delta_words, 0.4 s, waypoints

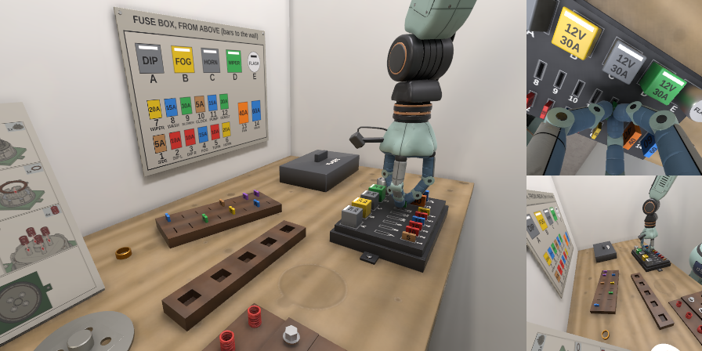R 258 226 511, 0 100 0, 63 0 78, 0, tips 0 -11 146, 5 4 144, -6 5 144. Base. Camera 282, -1 31 95, 100 4 0

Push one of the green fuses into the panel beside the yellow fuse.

R down 15 away 1 ccw 1 open 24t500524484i475483477m525484478 B500500500
